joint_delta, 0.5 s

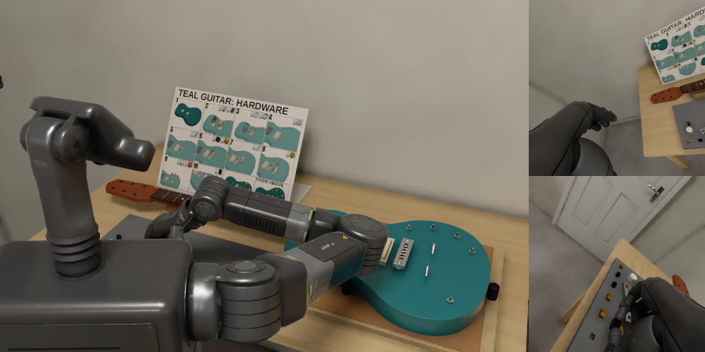R joints 74 41 -72 123 69 -59 13, 404 -19 56, 5 10 -99, 40 91 11, 3, tips 18 34 106, 18 59 108, 6 45 63, -10 42 56, -22 42 51. L joints 137 51 -67 94 95 -116 46, 390 270 460, 1 -1 -100, -100 0 -1, 96, tips 15 12 123, 21 -106 124, 4 -106 125, -13 -107 122, -28 -104 102. Torso joints 228. Base. Camera -529 -263 817, 86 2 -51, 1 -100 -2

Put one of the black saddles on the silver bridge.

R525659577517699488347497t501505497i501494497r500500500l500500500 L498501500502500501500500 T501 B500500500
